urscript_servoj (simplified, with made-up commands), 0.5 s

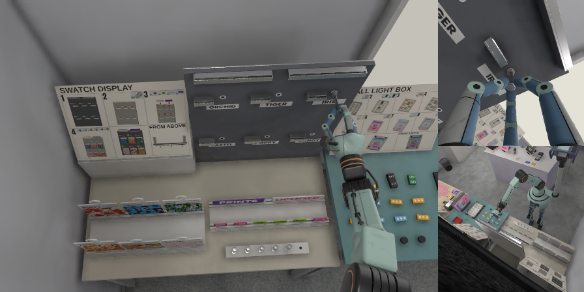R joints 21 30 100 -30 -49 83, 723 -174 499, 100 2 0, 2 -87 49, 9, tips 0 -13 146, 11 7 145, -10 6 145. Torso joints 309. Base. Camera 207 200 1425, 41 -2 -91, -5 -100 0
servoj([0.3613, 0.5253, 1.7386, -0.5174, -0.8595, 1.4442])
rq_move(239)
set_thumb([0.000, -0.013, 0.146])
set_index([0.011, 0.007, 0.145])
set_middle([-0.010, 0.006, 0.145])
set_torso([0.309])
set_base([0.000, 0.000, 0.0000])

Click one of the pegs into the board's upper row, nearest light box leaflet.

servoj([0.3525, 0.5556, 1.6865, -0.5165, -0.8357, 1.4504])
rq_move(244)
set_thumb([0.000, 0.006, 0.135])
set_index([-0.012, -0.007, 0.129])
set_middle([0.013, -0.008, 0.128])
set_base([0.000, 0.000, 0.0002])
